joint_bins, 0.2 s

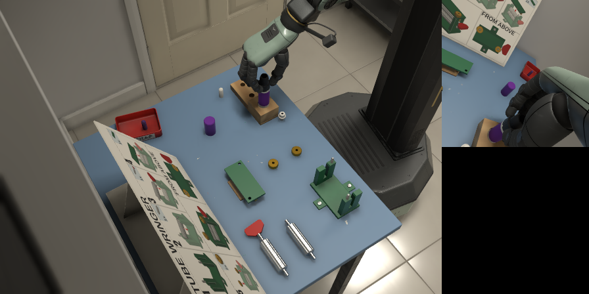R joints -23 -1 113 -17 -79 27, 541 150 124, 0 1 -100, 100 -10 0, 19, tips 20 36 148, 31 73 149, 8 74 149, -13 52 67. Torso joints 832. Base. Camera 900 868 1036, -17 -53 -83, -93 37 -4

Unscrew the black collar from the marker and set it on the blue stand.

114 137 118 96 104 185 8 128 128 128 128 128 128 128 128 128 128 128 128 128 128 128 128
